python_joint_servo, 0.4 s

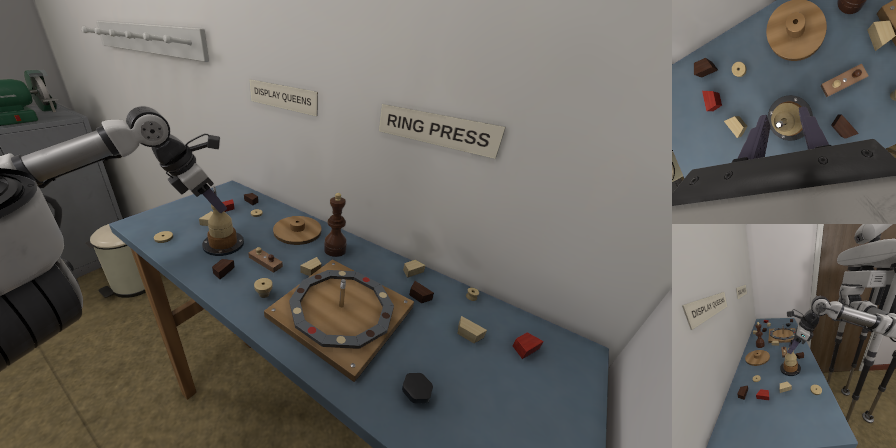R joints -92 82 78 119 91 77 0, 683 193 123, 43 -20 -88, -43 -90 -1, 42. Torso joints 649. Base. Camera 189 -365 498, 77 36 -52, 45 -89 5
arm.servo_j([-1.611, 1.438, 1.353, 2.084, 1.593, 1.337, -0.007])
arm.gripper.move(0.042)
torso.move(0.649)
base.move(0.000, 0.000, 0.000)

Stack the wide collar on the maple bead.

arm.servo_j([-1.638, 1.445, 1.334, 2.098, 1.568, 1.350, 0.004])
arm.gripper.move(0.048)
